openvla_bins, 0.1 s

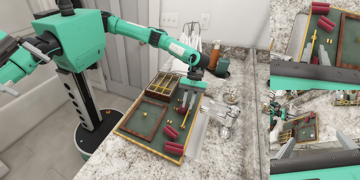R -280 -41 390, 80 53 29, -38 81 -46, 110. L 239 72 664, -21 97 10, -89 -23 39, 20. Base. Camera 599, -7 -77 -63

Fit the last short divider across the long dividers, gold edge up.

128 128 128 128 128 128 255 129 131 129 128 131 131 45 128 128 128
